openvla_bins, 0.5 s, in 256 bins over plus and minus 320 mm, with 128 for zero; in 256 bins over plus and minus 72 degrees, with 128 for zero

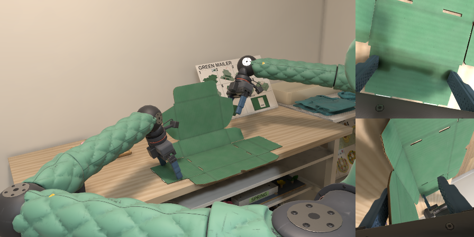R 223 -29 1382, -34 92 -20, 46 -2 -89, 71. L -25 174 1185, 32 83 45, 48 26 -84, 110. Base. Camera 566, -5 -94 -33

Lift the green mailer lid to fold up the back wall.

151 144 93 147 124 138 208 128 128 128 128 128 128 255 128 128 128
